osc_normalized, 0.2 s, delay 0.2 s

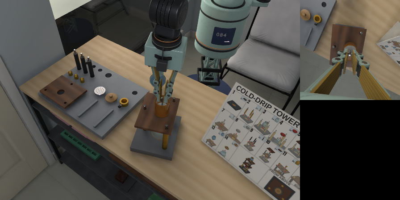R 831 -337 1087, -1 0 -100, 17 99 0, 12. Base. Camera 1480 -336 1774, -67 -5 -74, -8 100 1

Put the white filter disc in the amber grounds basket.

[0.001, 0.000, -0.040, 0.000, 0.000, 0.000, 0.99, 0.000, 0.000, 0.000]
